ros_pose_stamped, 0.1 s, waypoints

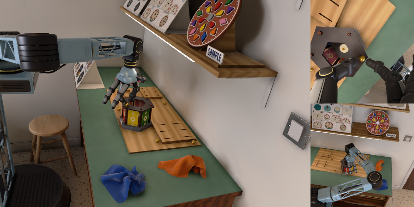R 609 -156 179, 0 0 -100, -85 -53 0, 19, tips 0 -23 176, 30 121 160, 0 19 178, -30 121 160. Base. Camera 356 -1284 748, 30 84 -45, 95 -28 12
pose: {position: {x: 0.6094, y: -0.1556, z: 0.1789}, orientation: {x: -0.874, y: 0.485, z: 0.000, w: 0.001}}
gripper: {position: 0.0188}
thumb: {thumb_x: 0.0000, thumb_y: -0.0231, thumb_z: 0.1758}
index: {index_x: 0.0303, index_y: 0.1213, index_z: 0.1598}
middle: {middle_x: 0.0000, middle_y: 0.0190, middle_z: 0.1780}
ring: {ring_x: -0.0303, ring_y: 0.1213, ring_z: 0.1596}
base: {forward: 0.0000, left: 0.0000, turn_left: 0.000}

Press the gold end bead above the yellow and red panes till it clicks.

pose: {position: {x: 0.6094, y: -0.1557, z: 0.1779}, orientation: {x: -0.874, y: 0.486, z: 0.002, w: 0.000}}
gripper: {position: 0.0069}
thumb: {thumb_x: 0.0000, thumb_y: -0.0166, thumb_z: 0.1757}
index: {index_x: 0.0303, index_y: 0.1243, index_z: 0.1571}
middle: {middle_x: 0.0000, middle_y: 0.0125, middle_z: 0.1780}
ring: {ring_x: -0.0303, ring_y: 0.1244, ring_z: 0.1568}
base: {forward: 0.0002, left: 0.0000, turn_left: 0.001}
